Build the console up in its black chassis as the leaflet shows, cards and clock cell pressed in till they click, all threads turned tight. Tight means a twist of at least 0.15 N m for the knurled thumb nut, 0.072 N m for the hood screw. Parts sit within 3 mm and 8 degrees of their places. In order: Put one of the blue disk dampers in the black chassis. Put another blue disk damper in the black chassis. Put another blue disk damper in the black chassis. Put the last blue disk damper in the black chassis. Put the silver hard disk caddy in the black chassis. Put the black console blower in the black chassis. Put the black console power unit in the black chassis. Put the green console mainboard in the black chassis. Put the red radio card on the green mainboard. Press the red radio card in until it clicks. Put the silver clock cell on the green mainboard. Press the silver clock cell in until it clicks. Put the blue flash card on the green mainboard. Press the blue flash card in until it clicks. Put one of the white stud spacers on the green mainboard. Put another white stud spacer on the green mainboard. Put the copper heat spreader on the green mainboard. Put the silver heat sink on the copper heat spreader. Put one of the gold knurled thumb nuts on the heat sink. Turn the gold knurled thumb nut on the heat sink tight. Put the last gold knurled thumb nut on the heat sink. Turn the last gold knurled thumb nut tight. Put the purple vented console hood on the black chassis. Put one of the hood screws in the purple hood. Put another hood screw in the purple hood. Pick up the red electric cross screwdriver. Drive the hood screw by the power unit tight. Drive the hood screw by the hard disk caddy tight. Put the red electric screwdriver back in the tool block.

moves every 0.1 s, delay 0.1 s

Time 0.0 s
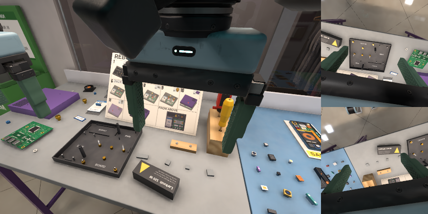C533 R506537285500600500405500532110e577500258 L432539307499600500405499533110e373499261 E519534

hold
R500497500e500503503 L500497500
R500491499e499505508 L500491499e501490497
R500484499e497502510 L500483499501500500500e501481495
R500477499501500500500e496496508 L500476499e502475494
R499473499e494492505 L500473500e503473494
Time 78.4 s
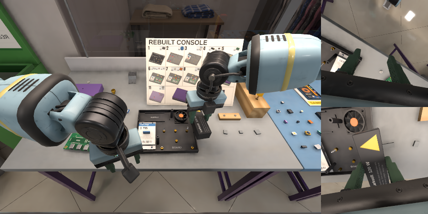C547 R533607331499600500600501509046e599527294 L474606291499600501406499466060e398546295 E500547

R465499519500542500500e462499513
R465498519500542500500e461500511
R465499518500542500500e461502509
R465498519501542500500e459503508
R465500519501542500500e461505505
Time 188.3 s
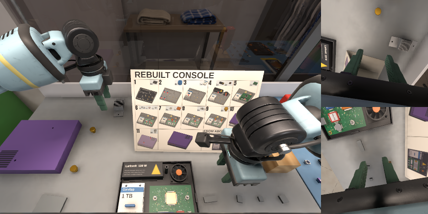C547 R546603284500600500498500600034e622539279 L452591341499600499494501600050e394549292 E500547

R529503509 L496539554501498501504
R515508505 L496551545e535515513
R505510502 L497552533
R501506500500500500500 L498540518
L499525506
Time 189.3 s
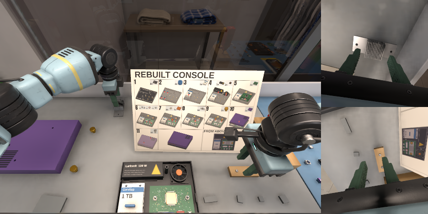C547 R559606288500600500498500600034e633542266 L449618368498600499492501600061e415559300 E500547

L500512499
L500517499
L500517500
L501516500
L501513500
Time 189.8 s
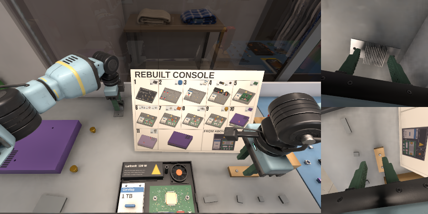C547 R559606288500600500498500600034e633542266 L449625368498600499492501600061e416562300 E500547

L500508500
L500503500
hold
L500500500500499500471
hold
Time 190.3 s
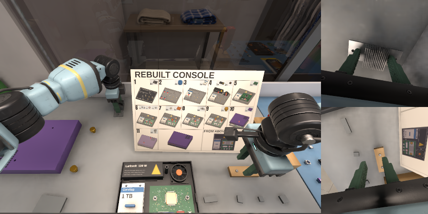C547 R559606288500600500498500600034e633542266 L450628368498600499492501600058e417564299 E500547

hold
hold
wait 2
L500491500
L500482498
L500471490
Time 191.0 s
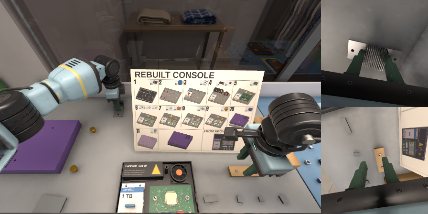C547 R559606288500600500498500600034e633542266 L450628368498600499492501600043e416563299 E500547

R500500500 L500468478e471485493
L500476463e462490487
L500489451e459498482
L500497444e460503479
L500499441e464504478
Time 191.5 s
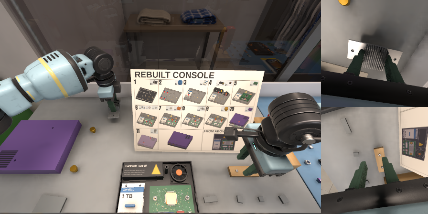C547 R559606288500600500498500600034e633542266 L450615353498600501491499600043e400559294 E500547

L500500441e468503478
L501500442e473502480
L507501446499496499500
L515500452499490499500
L527500458499480500500
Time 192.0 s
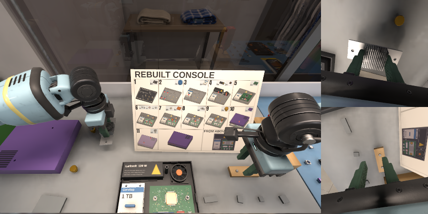C547 R559605288500600500498500600034e633542266 L451615323498600501489499599043e385560284 E500548

L538500462499472500500
L544501463499468500500
L546500464499466500500
L546500464500465500500
L546500463500465500500e543514517
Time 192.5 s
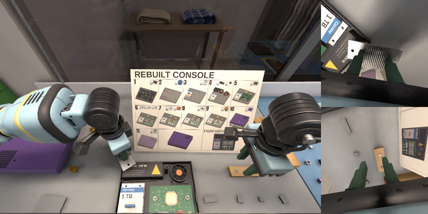C547 R559605288500600500498500600034e633542266 L468615304498600501448498585043e395567290 E500548

L546500463500465499500e547510516
L546499464499466499500e549502516
L546500463499466499500e552498515
L545499465500466500500e554496512
L536500471500472500500e546500506
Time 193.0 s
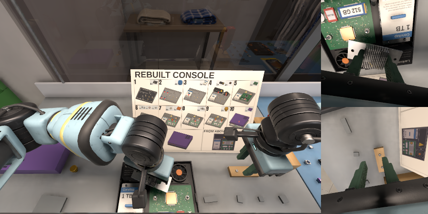C547 R559606288500600500498500600034e633542266 L495615283498600501405498531043e421570299 E500547

L526500479500480499500e532498503
L514505488499488499500e517496502
L505509496e505496502
L501508500e500498501
hold
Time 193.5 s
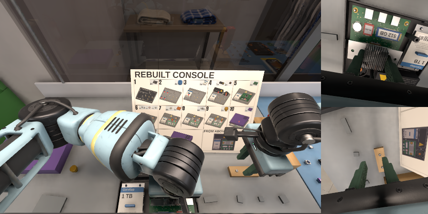C547 R559606288500600500498500600034e633542266 L508617273499600501400499499043e437569301 E500547

L500500500
hold
hold
L500502500
L500505500
L500507500501500500500
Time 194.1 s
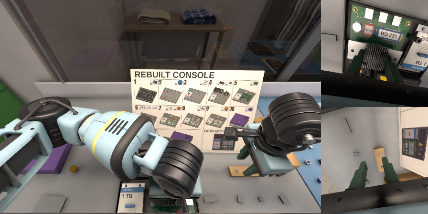C547 R559605288500600500498500600034e633542266 L508618273499600501400499499043e436569301 E500547

L500508501
L500505500
L500502500
hold
hold
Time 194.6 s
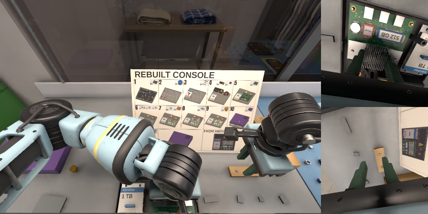C547 R559605288500600500498500600034e633542266 L508621273499600502400499499043e436570300 E500547

L500503500
L500506500500500500510
L500505500500500500506
hold
hold
L500499500
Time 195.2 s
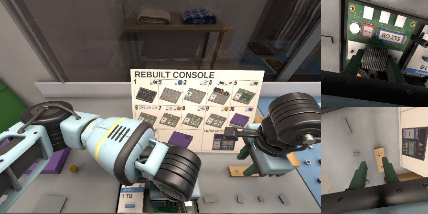C547 R559605288500600500498500600034e633542266 L508623273499600502400499499049e436571300 E500547

L500491500
L499482500
L497474501
L492472502
L477481506
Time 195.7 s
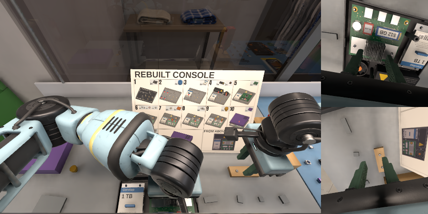C547 R559605288500600500498500600034e633542266 L507615274499600502400499499049e436568301 E500548

L461493510499500500497
L449499513
L443500515e435491486
L442500515
L442500515500501501496
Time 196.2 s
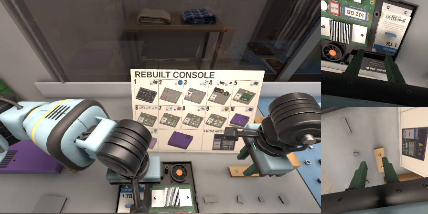C547 R559605288500600500498500600034e633542266 L483611280499600501400499499046e412564298 E500548

L442500515
L441500515
L441501515
L442500515500500501496e451483452
L442500515
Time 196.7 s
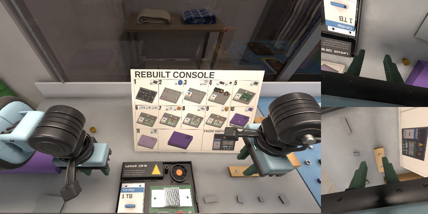C547 R559605288500600500498500600034e633542266 L451611288499600500400499500038e378559278 E500548

L444501515
L454507512
L466512510
L482517506
L493518502
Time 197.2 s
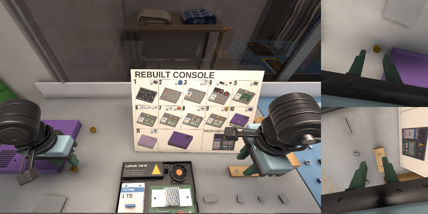C547 R559606288500600500498500600034e633542266 L426615294498600500400498500038e362553255 E500547

L499512500
hold
L500501500501500500500
L500500500
hold
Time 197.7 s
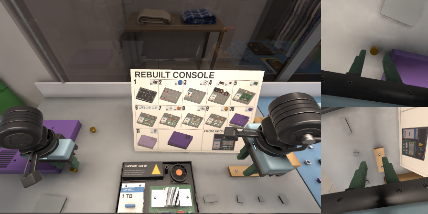C547 R559605288500600500498500600034e633542266 L425619294498600500400498501038e361555254 E500547

hold
hold
L501500500
L501500501
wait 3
L500508500
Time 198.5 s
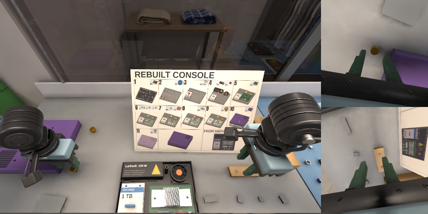C547 R559606288500600500498500600034e633542266 L426619294498600500400498501038e361555254 E500548

L500516499
L500519499
L500517500
L500511500
hold
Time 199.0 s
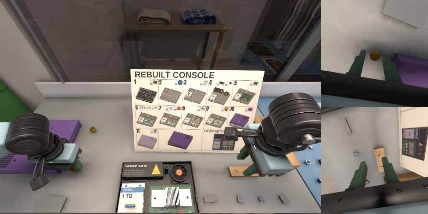C547 R559606288500600500498500600034e633542266 L426625294498600500400498501038e362557254 E500547

hold
L500500500500500500472
hold
hold
hold
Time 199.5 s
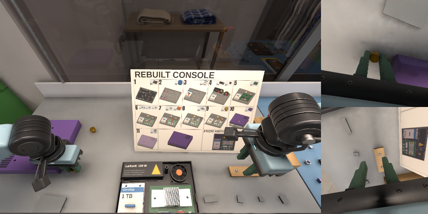C547 R559606288500600500498500600034e633542266 L426627294498600500400498501021e362558255 E500547

hold
hold
L500491500
L501480499
L510468497e501488506
L522462494
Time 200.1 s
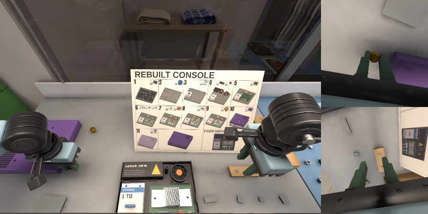C547 R559606288500600500498500600034e633542266 L426622294498600500400498500020e362557254 E500548

L538471489
L551485484
L557494483
L557499483e544511551
L558500482e551510550
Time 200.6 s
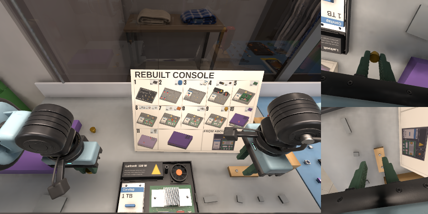C547 R559606288500600500498500600034e633542266 L450611287498600501400498500020e373557272 E500547

L558500482500499499500e557511546
L557500482e562511539
L557500482
L556499483
L551501484
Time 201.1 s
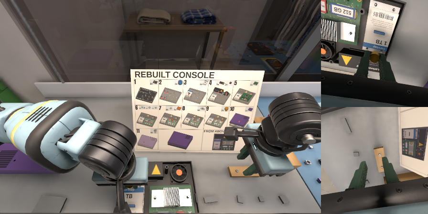C547 R559605288500600500498500600034e633542266 L482611278498600502400498500020e405563296 E500547

L536503489
L521507493
L509512497
L503516499
L500511500
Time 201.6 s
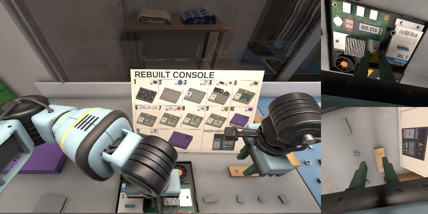C547 R559605288500600500498500600034e633542266 L496615273499600502400499500020e425567300 E500547

hold
hold
L499502500
L499505500
L500507500
L500508500
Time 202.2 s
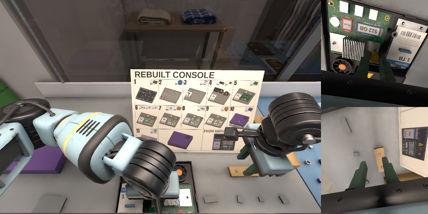C547 R559605288500600500498500600034e633542266 L496618273499600502400499500020e424569300 E500547

L500506500
hold
hold
L500501500500522500500e501491503
L500501500500545500500
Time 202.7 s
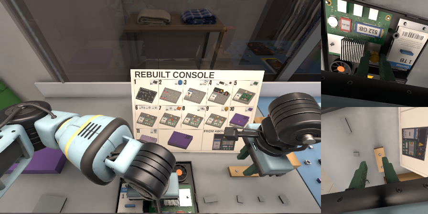C547 R559605288500600500498500600034e633542266 L496620273499600502400499503020e424570299 E500547

L500501500500555501500
L500501500500555501500
L500501500500555500500e502485504
L500501500500555500500
L500501500500555500500
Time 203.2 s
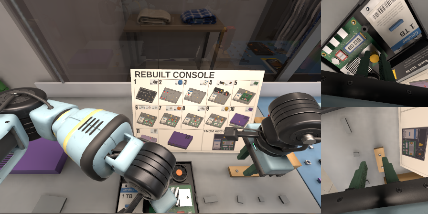C547 R559605288500600500498500600034e633541266 L496620273499600502450498586020e425562301 E500547

L500501500500555500500
L500501500500555500500e503485502
L500501500500555500500
L500501500500555500500
L500501500500555500500
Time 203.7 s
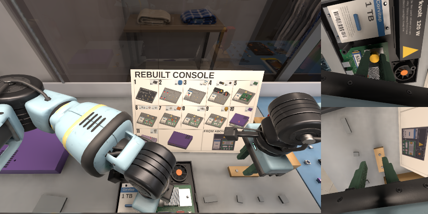C547 R559606288500600500498500600034e633542266 L496620274499600502548499588020e426555303 E500547

L500501500500555500500e504486502
L500501500500555500500
L500501500500555500500
L500500500500555500500
L500500500500555500500
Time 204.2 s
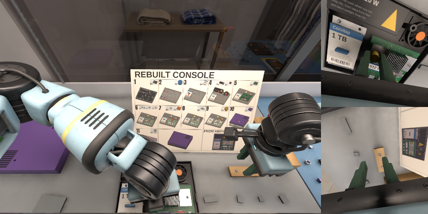C547 R559606288500600500498500600034e633542266 L496620274499600502600501504020e428549304 E500547

L500500500500555500500e504487501
L500500500500555500500
L500500500500555500500
L500500500500555500500
L500500500500555500500e503489500
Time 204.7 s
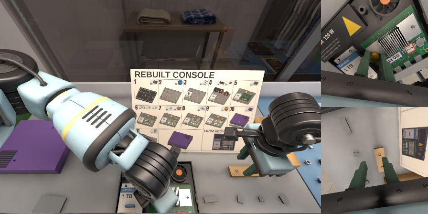C547 R559605288500600500498500600034e633542266 L496620273498600502564502423020e430543304 E500548

L500500500500555500500
L500500500500551500500
L500498500500532500500
L500497500500512500500
hold
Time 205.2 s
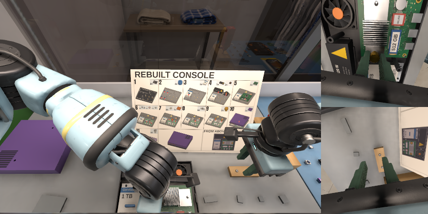C547 R559606288500600500498500600034e633542266 L496620274498600502481502402020e431539304 E500547

hold
L500497500500500500510
L500497500500500500505
hold
hold
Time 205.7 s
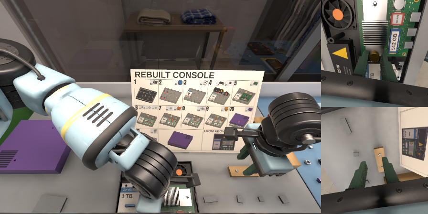C547 R559606288500600500498500600034e633542266 L496619274499600502479502402025e431538304 E500547

L500500500500496500500
L500501500500476500500
L500503500500454500500e497507501
L500503500500443500500
L500501500500441500500
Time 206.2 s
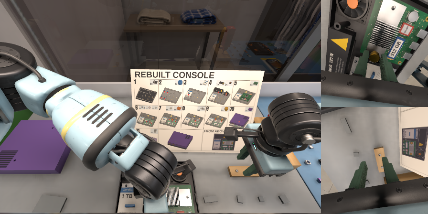C547 R559606288500600500498500600034e633542266 L496620274499600502524502403025e431540304 E500547

L500500500500441500500
L500500500500441500500
L499500500500442500500
L500500500500442500500e497508499
L500500500500441500500
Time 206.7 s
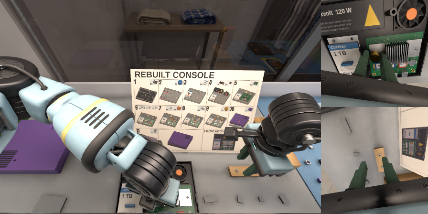C547 R559605288500600500498500600034e633542266 L496620274499600502597501477025e428546304 E500548

L500500500500441500500
L500501500500441500500
L500500500500441500500
L500500500500442501500
L500500500500442500500e499510499
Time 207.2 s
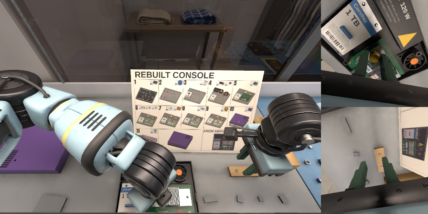C547 R559606288500600500498500600034e633542266 L496620274499600502564499577025e426553303 E500548

L500500500500441500500
L500500500500441500500
L501500500500442500500
L500500500500442500500
L500500500500441500500
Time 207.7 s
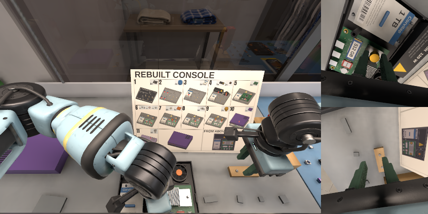C547 R559605288500600500498500600034e633542266 L496620273499600502462498592025e425559302 E500547

L500500500500441500500e498512497
L500500500500441500500
L500500500500442500500
L500501500500442500500
L500500501500441500500
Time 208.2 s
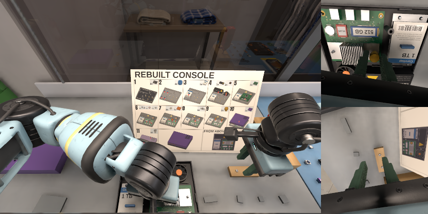C547 R559606288500600500498500600034e633542266 L496620273498600502400498508025e424567300 E500547

L500500500500441500500e499515495
L500500500500445500484
L500500500500466500500
L500500500500488500500
hold
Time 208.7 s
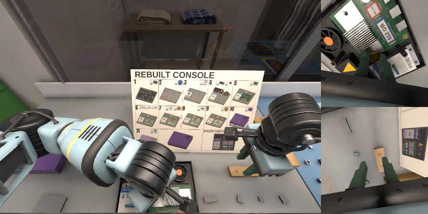C547 R559606288500600500498500600034e633542266 L496620274498600501428500431021e424575297 E500548

L501500500500504500500
L501500500500525500500
L501500500500547499500e500485506
L501501500500557500500
L500500500500558500500
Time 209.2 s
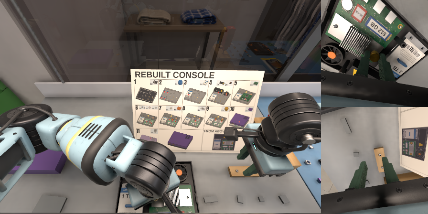C547 R559605288500600500498500600034e633541266 L496620273498600501405499469020e424572298 E500547

L500500500500558499500e500482505
L500500500500559500500
L500500500500559500500
L500500500500559500500
L500500500500559500500e502484503
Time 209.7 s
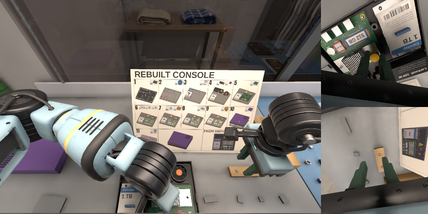C547 R559605288500600500498500600034e633542266 L496620273499600502429498570020e425563301 E500547

L499500500500558500500
L499500500500558500500
L499500500500559500500
L499500501500559500500e503484503
L499500501500559500500
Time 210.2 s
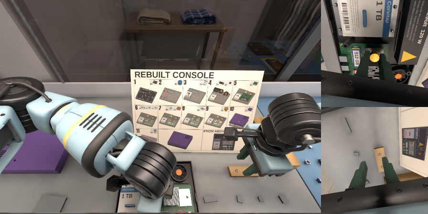C547 R559606288500600500498500600034e633542266 L496620274499600502520499598020e426556303 E500547

L499500501501558500500
L499500501501558500500
L500500501501559500500e504486501
L500500502501559500500
L500500502501558500500
